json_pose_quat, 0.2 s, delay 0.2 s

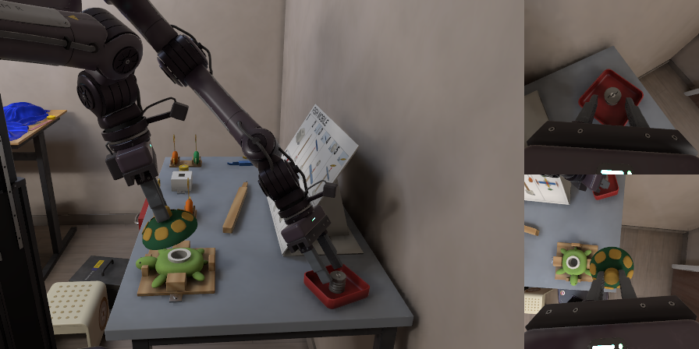R 403 -89 213, 29 11 -95, 53 -85 6, 25. L 671 90 44, 59 -14 -80, -22 -98 0, 50. Base. Camera 737 -636 524, -26 89 -36, 96 29 3
{"right": {"position": [0.403, -0.089, 0.213], "rotation": [0.013, -0.948, -0.278, -0.156], "gripper": 0.025}, "left": {"position": [0.671, 0.090, 0.044], "rotation": [0.038, 0.942, -0.105, 0.317], "gripper": 0.050}, "base": [0.000, 0.000, 0.000]}

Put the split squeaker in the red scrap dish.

{"right": {"position": [0.403, -0.088, 0.214], "gripper": 0.000}, "left": {"position": [0.671, 0.090, 0.053], "rotation": [0.037, 0.942, -0.105, 0.318]}}
